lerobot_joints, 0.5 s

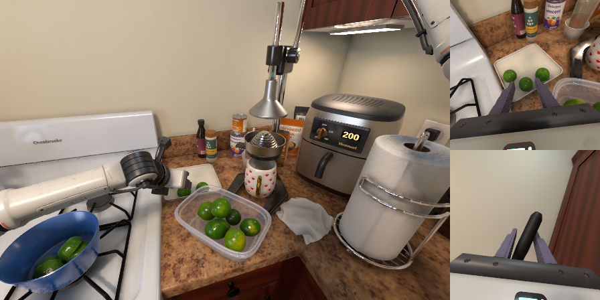R joints 109 14 -38 38 -126 29 -13, 778 -198 1609, 91 27 31, 22 -96 18, 44. L joints 78 38 -82 96 -135 64 57, 659 152 974, 69 -9 -72, -14 -99 0, 55. Torso joints 382. Base. Head 0 29. Camera 161 -1 1378, 88 0 -48, 0 -100 0
{"right_j1.pos": 109.0, "right_j2.pos": 14.4, "right_j3.pos": -38.5, "right_j4.pos": 37.6, "right_j5.pos": -126.1, "right_j6.pos": 29.2, "right_j7.pos": -13.5, "right_grip.pos": 35, "left_j1.pos": 78.2, "left_j2.pos": 38.2, "left_j3.pos": -82.3, "left_j4.pos": 95.8, "left_j5.pos": -134.9, "left_j6.pos": 63.9, "left_j7.pos": 57.3, "left_grip.pos": 43, "t1.pos": 381.7, "forward.pos": 0.0, "left.pos": 0.0, "turn_left.pos": 0.0, "pan.pos": -0.3, "tilt.pos": 28.6}

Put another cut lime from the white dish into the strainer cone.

{"right_j1.pos": 108.9, "right_j2.pos": 14.4, "right_j3.pos": -38.5, "right_j4.pos": 37.7, "right_j5.pos": -126.1, "right_j6.pos": 29.2, "right_j7.pos": -13.5, "right_grip.pos": 35, "left_j1.pos": 75.0, "left_j2.pos": 34.0, "left_j3.pos": -83.3, "left_j4.pos": 86.6, "left_j5.pos": -137.1, "left_j6.pos": 58.2, "left_j7.pos": 55.4, "left_grip.pos": 47, "t1.pos": 381.7, "forward.pos": -0.2, "left.pos": -0.1, "turn_left.pos": 0.0, "pan.pos": -0.3, "tilt.pos": 28.5}
